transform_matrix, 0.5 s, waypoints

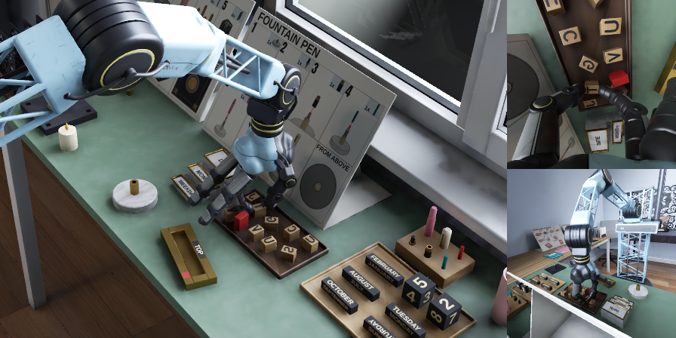R 884 22 36, -4 1 -100, -97 25 4, 21, tips 0 -23 176, 30 125 156, 0 22 178, -30 125 156. Camera 65 -954 1113, 50 61 -62, 79 -61 4
matrix: -0.253 -0.967 -0.038 0.884 -0.967 0.253 0.007 0.022 0.003 0.039 -0.999 0.036; gripper: 0.021; thumb: 0.000 -0.023 0.176; index: 0.030 0.125 0.156; middle: 0.000 0.022 0.178; ring: -0.030 0.125 0.156

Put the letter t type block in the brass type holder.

matrix: -0.273 -0.961 -0.037 0.852 -0.962 0.273 0.008 0.028 0.003 0.038 -0.999 0.091; gripper: 0.006; thumb: 0.000 -0.016 0.175; index: 0.030 0.125 0.157; middle: 0.000 0.010 0.174; ring: -0.030 0.125 0.157
